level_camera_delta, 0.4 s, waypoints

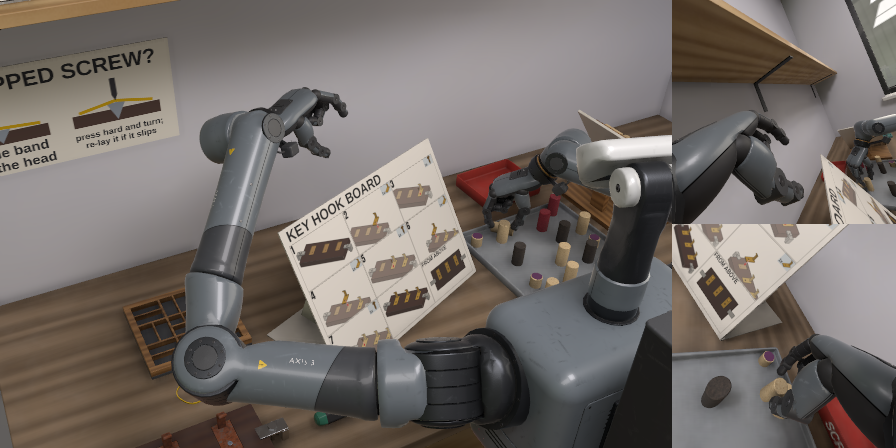R 372 980 1333, 0 100 -1, -95 1 32, 18, tips 17 23 123, 26 71 125, 6 43 74, -13 40 66. L -3 655 1151, 56 72 41, -28 64 -72, 39, tips 17 -9 124, 27 -83 125, 6 -44 75, -13 -40 67. Base. Camera 1793, 1 60 80, 100 -1 0

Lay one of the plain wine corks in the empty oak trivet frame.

R500501500500500500494t500504500i500496500m500500500r500500500 L500500500t499499500i500500500m500500500r500499500
